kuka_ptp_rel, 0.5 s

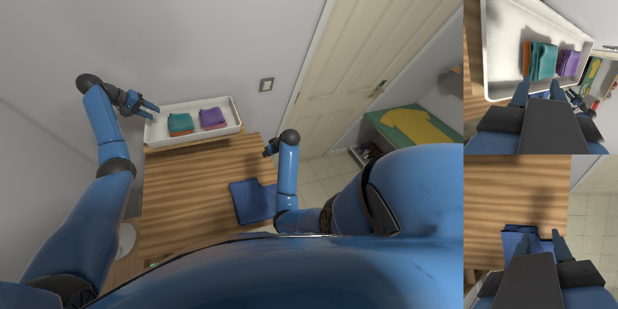R joints 20 5 116 10 -103 -27, 491 -327 1063, 34 6 -94, 18 -98 0, 45. L joints 10 54 65 39 -109 10, 721 190 1261, 17 -58 -80, 0 -81 59, 42. Torso joints 837. Base. Camera 98 -18 1749, 53 -14 -84, -26 -97 0

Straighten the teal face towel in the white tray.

L: PTP_REL {A1 -4.69, A2 0.02, A3 0.98, A4 -9.77, A5 0.69, A6 -0.05}
